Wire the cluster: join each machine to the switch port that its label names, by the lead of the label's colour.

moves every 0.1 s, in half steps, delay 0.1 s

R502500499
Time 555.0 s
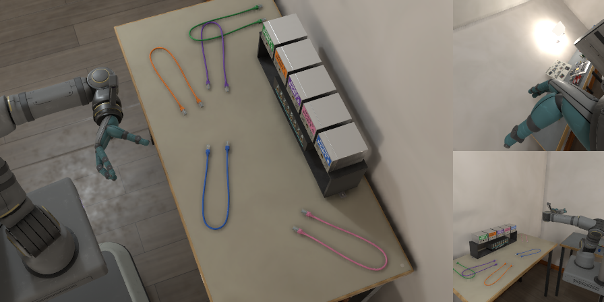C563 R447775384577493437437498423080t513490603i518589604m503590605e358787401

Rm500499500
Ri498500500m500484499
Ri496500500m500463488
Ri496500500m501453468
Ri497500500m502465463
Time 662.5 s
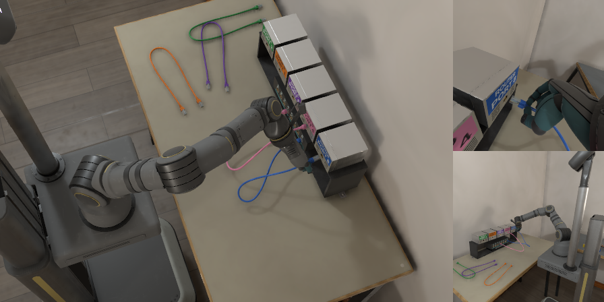C563 R555851419546586523533507406000t512534590i515546592m506537553e472780378

R496504495512480487500
R497502497
R499502498503494497500
hold
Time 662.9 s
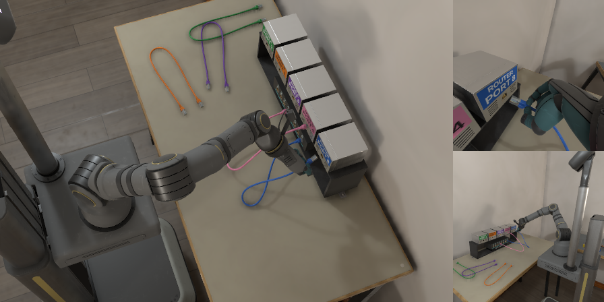C563 R554852419549580533544509411000t512534590i515546592m506537553e469778374

R502500499
hold
R502500499501500502500
R500500500505500509500
R501500502507498517500
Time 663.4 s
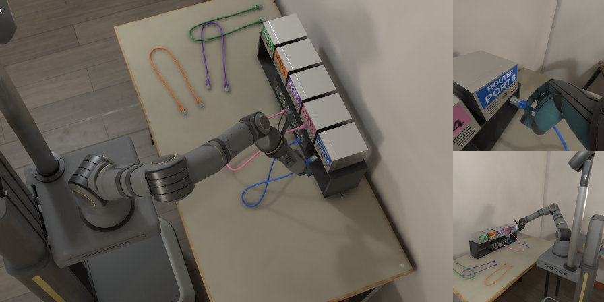C563 R554852419549580534545510411000t512534590i515546592m506537553e469778374

hold
hold
R500500500
R502500499501500502500
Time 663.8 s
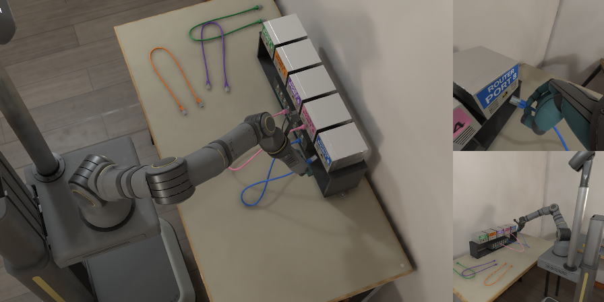C563 R554852419543583537545516412000t512534590i515546592m506537553e470779373

hold
R502500499
hold
hold
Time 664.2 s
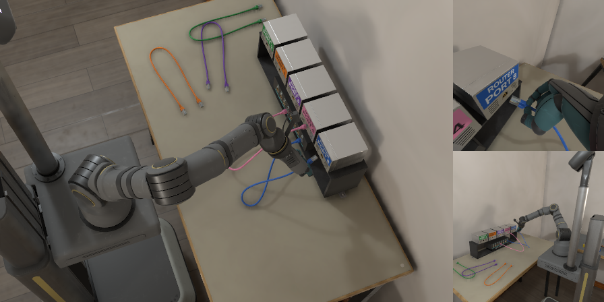C563 R554852419542583537545517412000t512534590i515546592m506537553e470779373

R504500502
R510500505500498500500
R514500507
R515498505
R514498504
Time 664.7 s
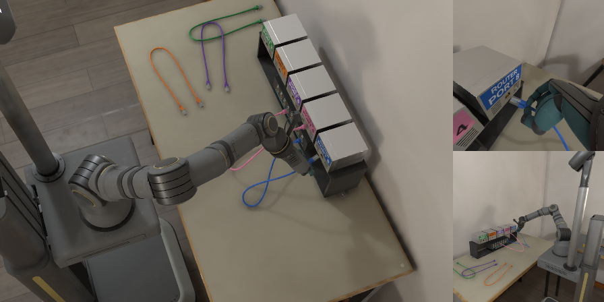C563 R556852420542583537545517413000t512534590i515546592m506537553e471780373

R511498504
hold
R504500502
hold
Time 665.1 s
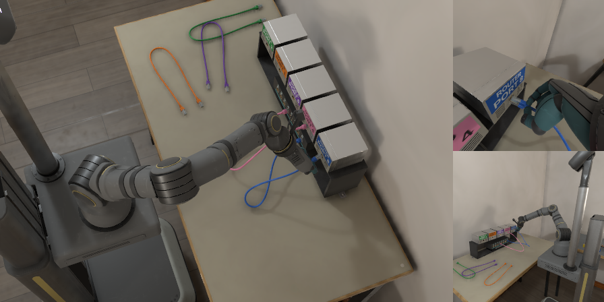C563 R557852420542583537545517412000t512534590i515546592m506537553e472781374

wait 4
R500500500
hold
R499502498
R500504497
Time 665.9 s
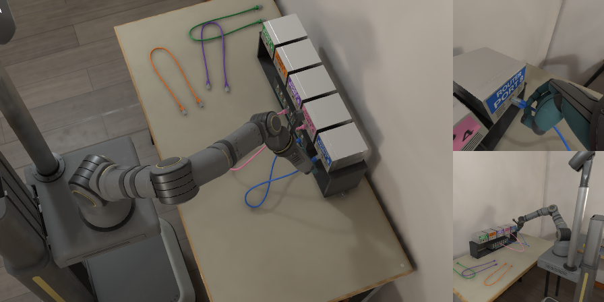C563 R557852420542583538546517413000t512534590i515546592m506537553e472781374

R500506497
R503508497
R503506497
hold
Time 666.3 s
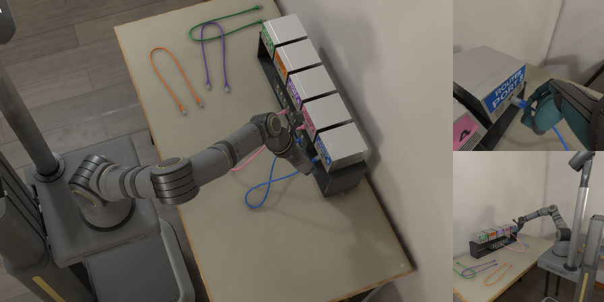C563 R558853420542583538546517413000t512534590i516546592m506537553e472782374

R503502495
R505500493
R505500493
hold
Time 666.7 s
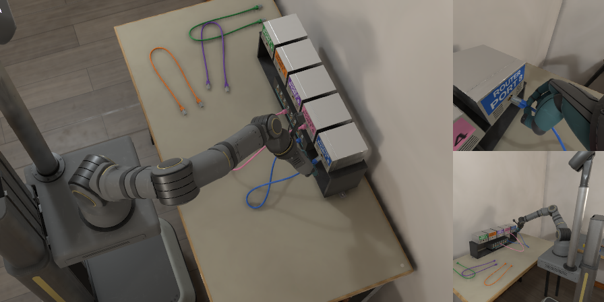C563 R558854419542583538546517413000t512534590i516546591m506537553e472782374

R502500496
hold
hold
hold
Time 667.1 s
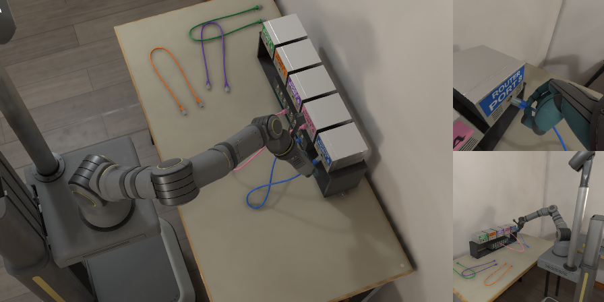C563 R558854419542583538546517413000t512534590i516546591m506537553e472782374

hold
hold
hold
hold
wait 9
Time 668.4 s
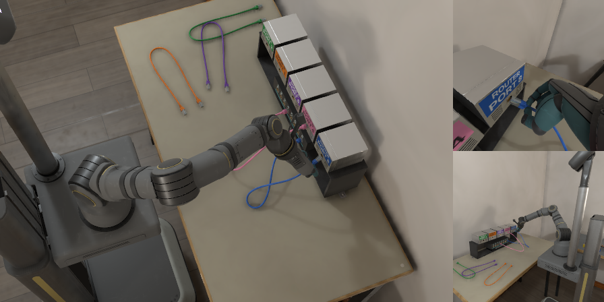C563 R558854419542583537546516413000t512534590i516546591m506537553e472782374

hold
Ri507473475
hold
hold
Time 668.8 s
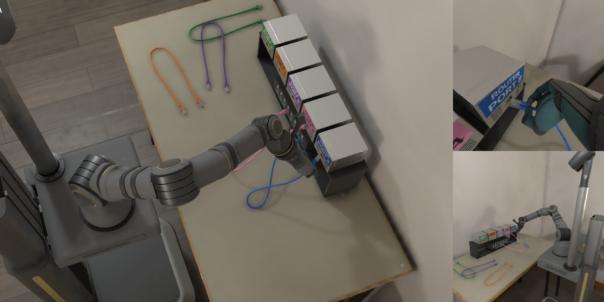C563 R558854419542583537545517412000t511535589i516546591m506537553e472782373

hold
Rt510524480
hold
hold
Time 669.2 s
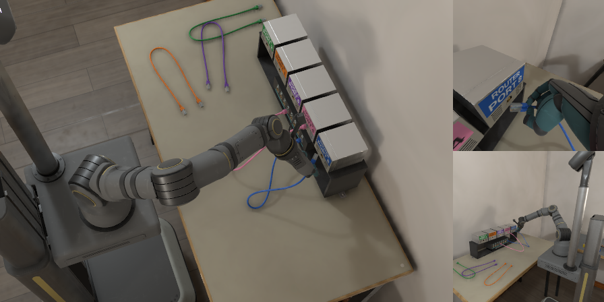C563 R558854419542583537545517412000t509536588i516545591m506537553e472782373

hold
Rt512523482
Rt514521486i505480479
hold
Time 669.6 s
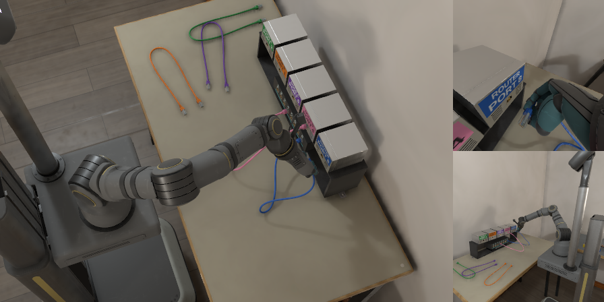C563 R558854419542583537545517412000t505540584i517535587m506537553e472782373

hold
Rt514518489i504484483m500501499
Rt513515492i504487487m500501498
Rt513512495i503489490
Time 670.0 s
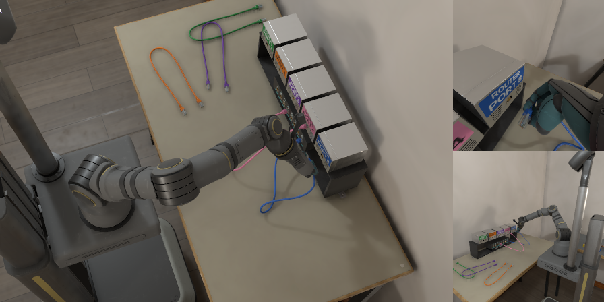C563 R558854419542583537545517412000t504539586i517535589m506538552e472782373

Rt512509497i502492493
Rt512510496i502492492m500500501
hold
hold
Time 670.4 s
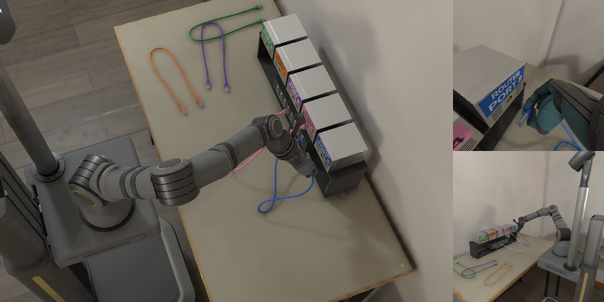C563 R558854419542583537545517412000t504538588i517537590m506538552e472782373

hold
R487496498
R472490495
R448482492e467468484
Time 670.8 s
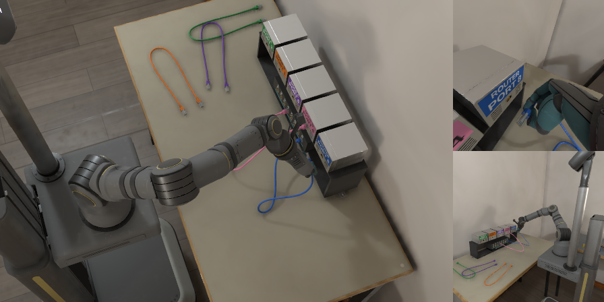C563 R556853419542583537546517413000t504538588i517537590m506538552e471780373

R428476491497500500500e454456484
R407474497497498500500e441446488
R392474505497498500500t513514492i503488488e431440497
R384480517497498500500t514517489i504485485
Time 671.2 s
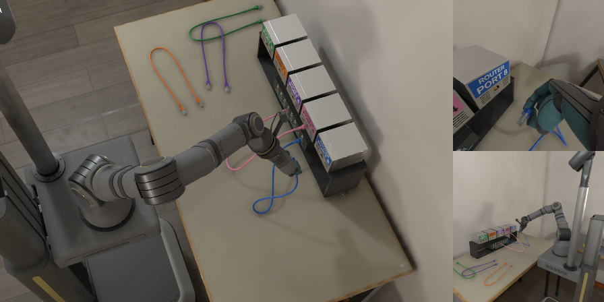C563 R542849418542583537546515413000t504538588i517537590m506538552e461772371

R381488525t514519487i504484483
R383496534t515521484i505482480
R384502541498498501500t515522482i505482478
R388510548t516523482i506482477e464474529
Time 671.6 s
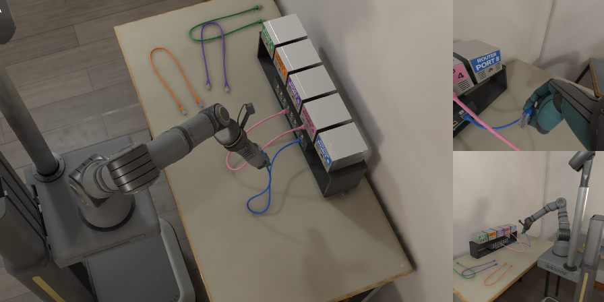C563 R521847423543583536547514413000t504540586i517535588m506538552e450763375

R392516556497498500500i505482478
R398524560t515521483i505482479
R402532565497498500500
R411542568497498503500
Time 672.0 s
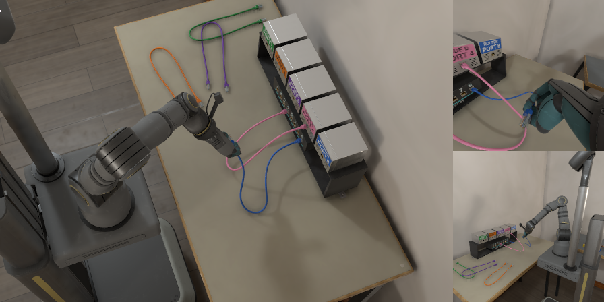C563 R503851433543583535548512413000t504541586i518534588m506538552e448760382

R418552570
R426564570498498501500e577544576
R436576570497498500500e588562588
R448588565497496500500e586576595
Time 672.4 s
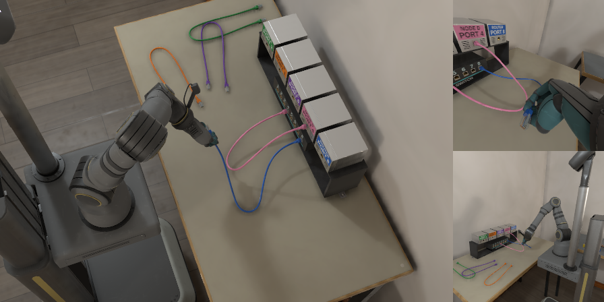C563 R489862445542584534548511413000t504541586i518534588m506538552e459766395

R459594560497496500500e572584599
R473592545e554580586
R482582531497498500500e538572570
R492566518
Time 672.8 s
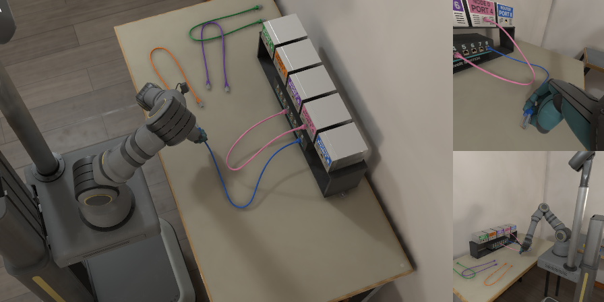C563 R483878454542584533550509414000t504541586i518534588m506538552e470780411

R495552510
R500536506
R500526503
R501514502
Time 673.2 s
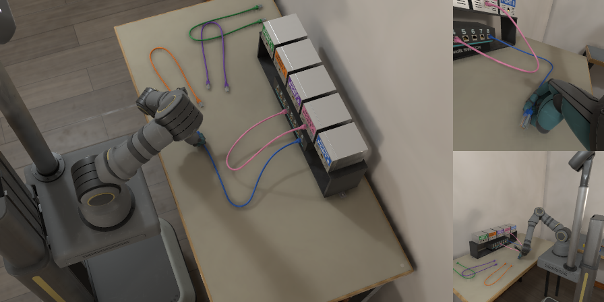C563 R483885455542585533550509414000t504541586i518534588m506538552e472787416

hold
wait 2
Rt515520484i505483480
Rt513512493i503491490m500500502
Rt507495502i499511501m500499505
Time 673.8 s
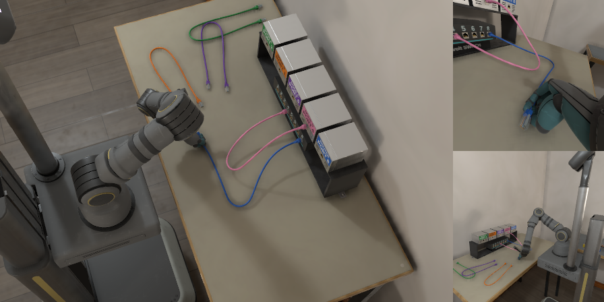C563 R483886456542585533550509414000t504541586i518534588m506538552e473787416

Rt507480505i497525503m500499506
Rt509478503i497526502m500499507
Rt508478503i496523501m500499506
Rt508484501i497515500
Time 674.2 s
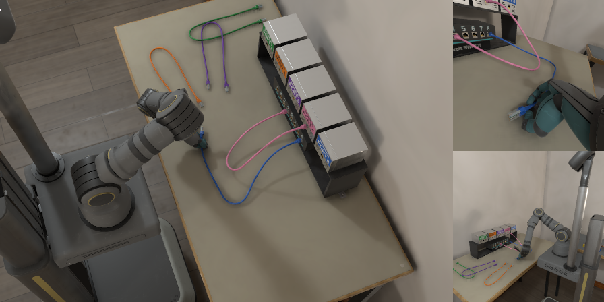C563 R483886456542585533550509414013t511522590i515559591m506537560e473787416

Rt503495500i499503500
Rt500502500i500496501
Rt499505500
hold
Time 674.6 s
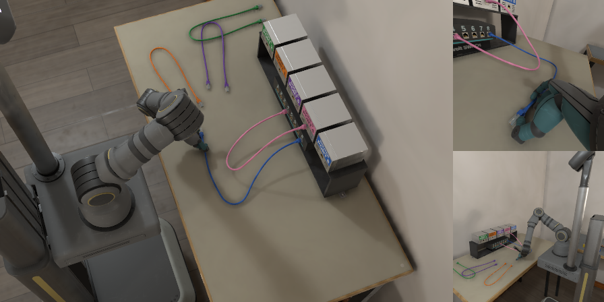C563 R483886456542585533550509414024t514513591i513565591m506536562e473787416

Rt500504499i500497500
hold
Rt500503499
Rt499502499
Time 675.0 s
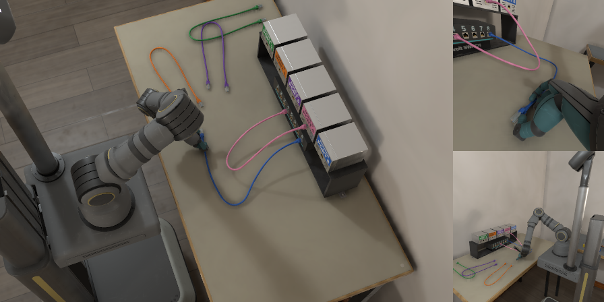C563 R483886456542585533550509414019t514517590i514562592m506536562e473787416

hold
hold
Rt500501500i500499499
R502498499
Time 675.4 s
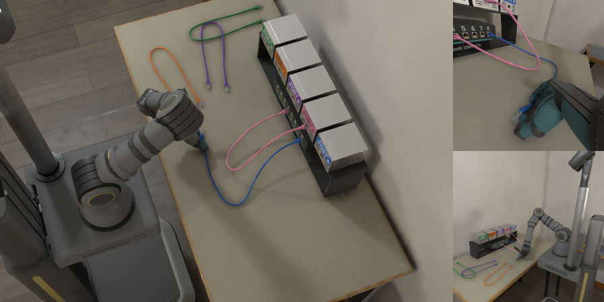C563 R483886456542585533550509414018t514518590i514561592m506536562e473787416

R502488499
R502474499
R499450498t500499500i500501500
R499430498t500499501
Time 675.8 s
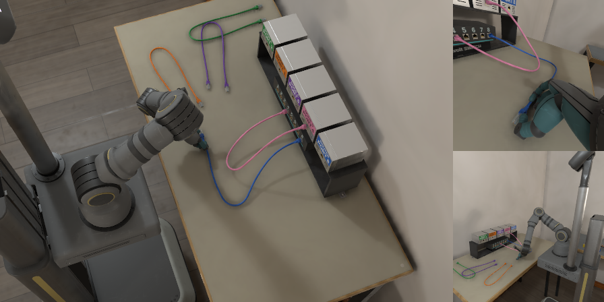C563 R483884456542585533550509414017t514518590i514561591m506536562e471784414

R500414500e471442459
R502414499e469444456
R502438499t500499500
hold
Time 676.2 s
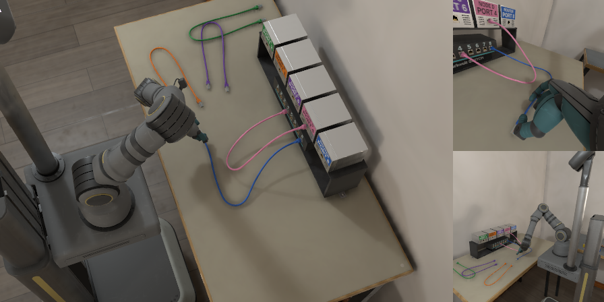C563 R483870456542585533550509414019t514518591i514562591m506536562e466775407

hold
R502500499
hold
B500499500
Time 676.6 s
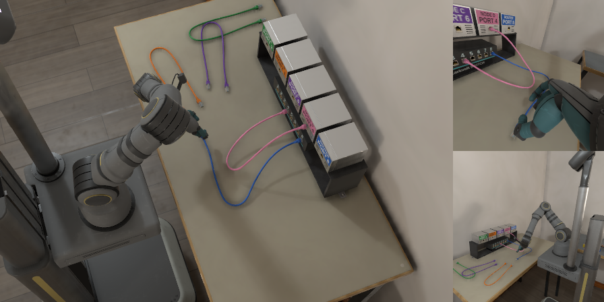C563 R483867456542585533550509414019t514517591i514562591m506536562e466774407

B500491500
B500476501
B501459501
B501448501
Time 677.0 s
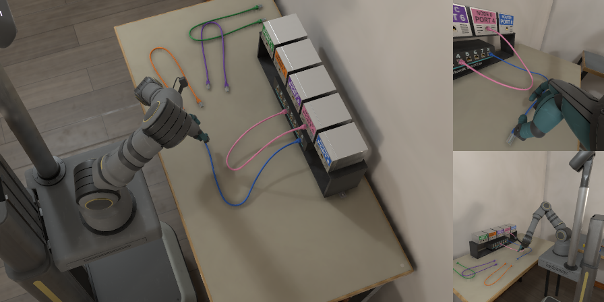C563 R485868448542585533550509414019t514517591i514562591m506536562e469774399

B501444501
B501449501
B501461501
B501479501
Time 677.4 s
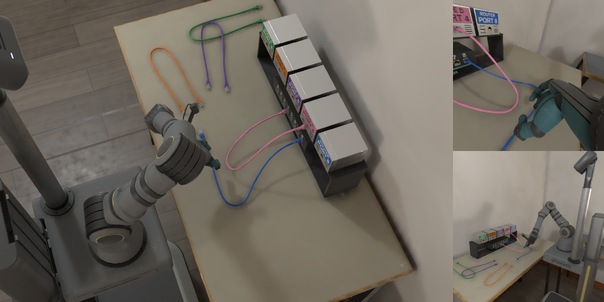C563 R493867428542585534550509414019t514517591i514562591m506536562e476774381

hold
hold
hold
hold
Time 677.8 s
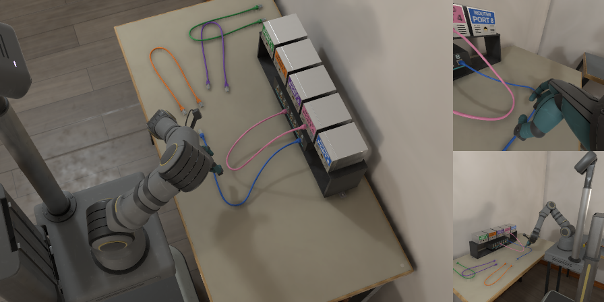C563 R493868428542585533550509414019t514517591i514562591m506536562e477774379

hold
hold
R502496499t500501500
R501484502502496499500t501505500i501496501
R503466503502494499500
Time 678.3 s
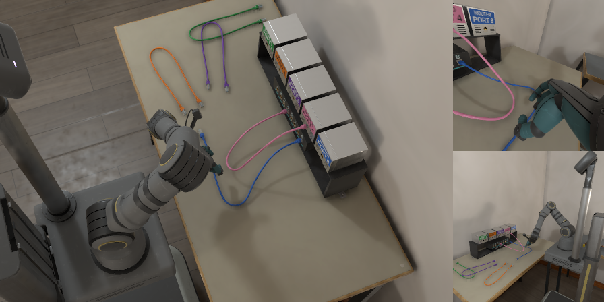C563 R493867428542585533550509414019t514517591i514562591m506536562e476774379

R504440507503488497500i500495500
R502418511505484496500t500501499i500497499
R504398520505472493500t501510496i502489495m500500498e434444441
R505394533508462491500t500501500i500500501m499500500e432448435
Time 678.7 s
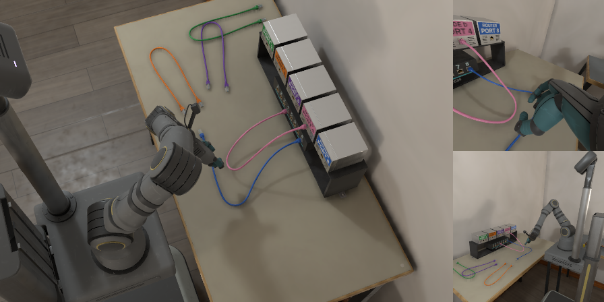C563 R494857430541583538557510418011t514522590i514556591m506536562e468765372

R508418552508448488500t500506498i501494498m500500499
R511452570509436486500t500496502i499505502m500500501
R510478584509428486500
R509488588508424488500
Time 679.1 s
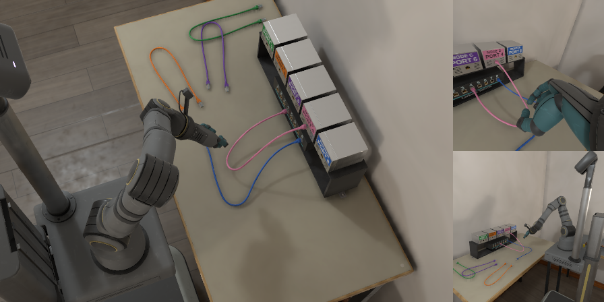C563 R495843440531578553580508441006t515526589i515553590m505536562e463761364

R503492582505424490500
R500496572502424490500
R492500552499424493500e526518466
R485510532498426494500e528520459
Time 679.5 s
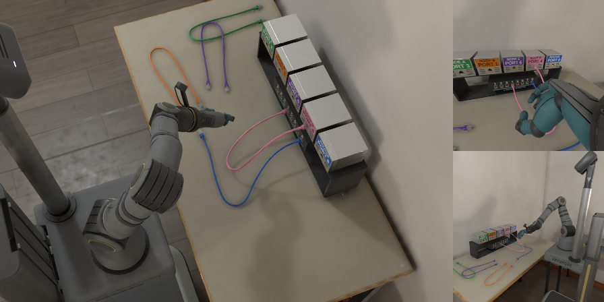C563 R494842454509576564598503483011t515523591i515556591m505536562e466763361

R480544507496436495500e546534462
R477582489497448497500e568554475
R476614479497464500500e590576487
R476626476497474500500e594592497
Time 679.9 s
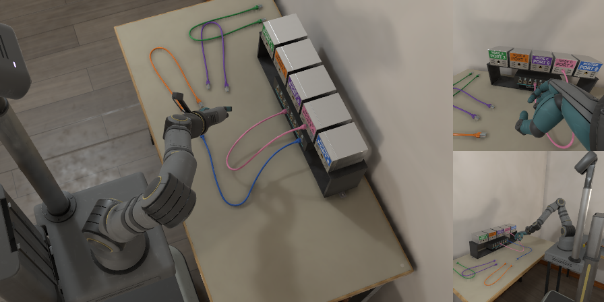C563 R490851456488578562598500520011t515523591i515556591m505536562e476771356

R479620479497480500500
R483606480499484498500
R487580485499488498500
R489560488499492498500
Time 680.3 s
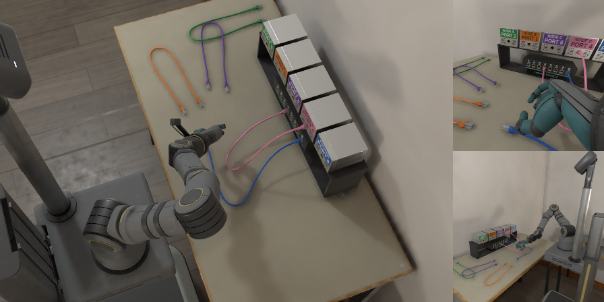C563 R486871452480578559595500531011t515523591i515556591m505536562e489787357

R495534494
R499514496500498500500
R502502499
hold
